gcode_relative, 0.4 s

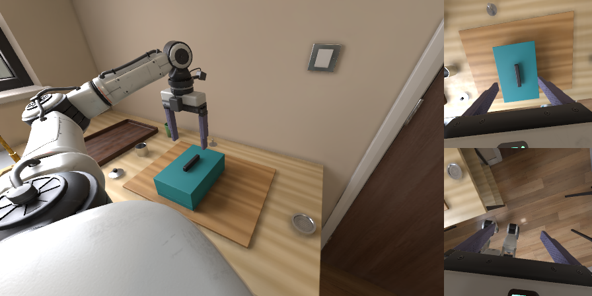R 336 -160 1002, 0 0 -100, 0 -100 0, 128. L 323 543 963, 1 0 -100, 46 -89 1, 110. Base. Head 54 34. Camera 122 72 1277, 48 67 -57, 81 -58 0

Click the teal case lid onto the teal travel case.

M2
